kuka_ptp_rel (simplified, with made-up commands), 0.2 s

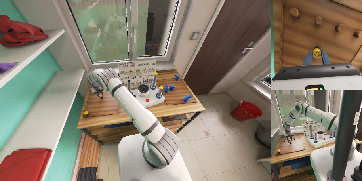R joints -33 64 64 0 52 15, 643 374 50, 0 0 -100, 30 -95 0, 29. Torso joints 521. Base. Head -12 49. Camera 0 135 790, 65 -13 -75, -20 -98 0

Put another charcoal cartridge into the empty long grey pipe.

PTP_REL {A1 0.03, A2 -1.36, A3 0.53, A4 0.00, A5 0.79, A6 -0.03}
GRIP(18.3)
